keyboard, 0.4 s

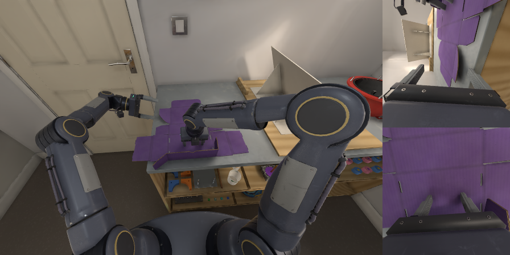R 11 543 392, -2 98 21, 100 0 9, 70. L -196 494 573, 94 34 9, -34 94 -3, 110. Base. Head -4 48. Camera 559, 0 74 67, 100 0 0

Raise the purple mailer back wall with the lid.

L> d26 w4
